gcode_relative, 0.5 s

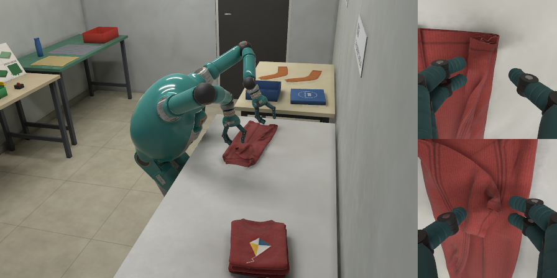R 385 -113 72, 21 1 -98, -98 0 -21, 50, tips 0 -34 146, 12 33 147, -12 33 147. L 490 204 67, 48 -1 -87, 87 -1 48, 51, tips 0 35 145, 12 -33 146, -12 -33 147. Base. Camera 850 -1799 997, -30 83 -46, 95 32 -4

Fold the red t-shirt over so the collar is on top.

T1 G91 G1 X0.1 Y-0.2 Z0.6 A0.0 B0.0 C0.0 S50.1
T2 G91 G1 X4.5 Y-0.8 Z-0.4 A0.6 B6.7 C0.0 S50.5
